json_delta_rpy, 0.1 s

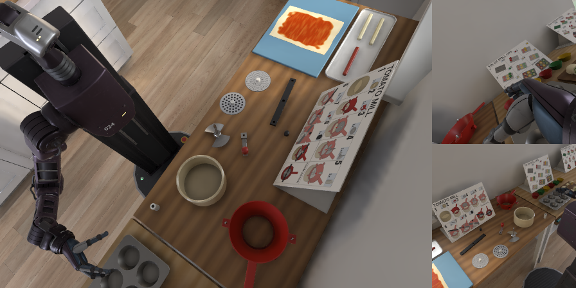R 424 -268 177, 51 83 -22, 86 -51 4, 81, tips 13 -10 103, 18 89 104, 3 90 105, -11 90 102, -24 88 86. Base. Camera 696 48 883, -36 16 -92, 68 72 -14

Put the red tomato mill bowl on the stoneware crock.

{"arm": {"position": {"x": 0.0, "y": 0.0, "z": -0.1}}}
